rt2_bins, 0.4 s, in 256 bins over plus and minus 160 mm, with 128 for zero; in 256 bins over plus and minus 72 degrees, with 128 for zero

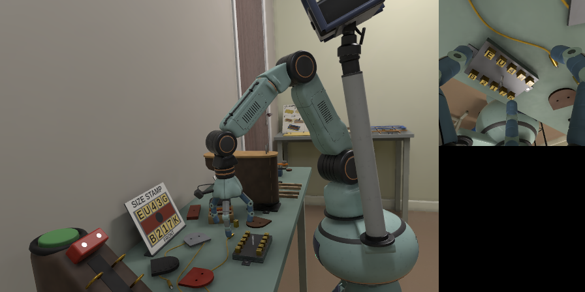R 316 258 94, -4 -3 -100, 8 -100 2, 105, tips 0 -61 147, 53 30 147, -52 30 148. Base. Camera 89 1107 485, 27 -95 -17, -96 -26 -8

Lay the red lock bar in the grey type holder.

0 173 62 151 133 134 186 0 128 113 123 140 135 123 115 136 123 128 128 128
